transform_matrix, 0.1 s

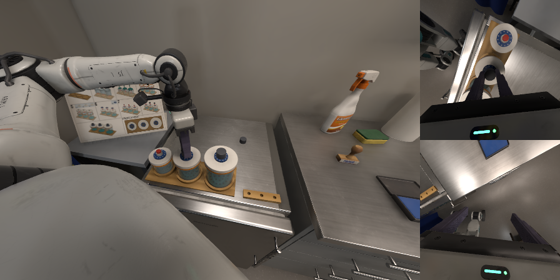R 400 -300 245, 0 0 -100, -11 -99 0, 128. L 333 329 136, 0 0 -100, 49 87 0, 32. Base. Head 40 42. Camera 133 54 479, 57 48 -67, 64 -76 0
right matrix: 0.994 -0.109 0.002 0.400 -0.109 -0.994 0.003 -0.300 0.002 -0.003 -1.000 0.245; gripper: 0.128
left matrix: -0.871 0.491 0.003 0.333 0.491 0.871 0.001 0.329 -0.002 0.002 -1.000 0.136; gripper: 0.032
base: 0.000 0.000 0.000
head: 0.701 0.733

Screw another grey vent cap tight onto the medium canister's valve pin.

right matrix: 0.994 -0.109 0.002 0.400 -0.109 -0.994 0.003 -0.300 0.001 -0.003 -1.000 0.245
left matrix: -0.561 0.828 0.003 0.333 0.828 0.561 0.000 0.329 -0.002 0.002 -1.000 0.134; gripper: 0.022
head: 0.699 0.733
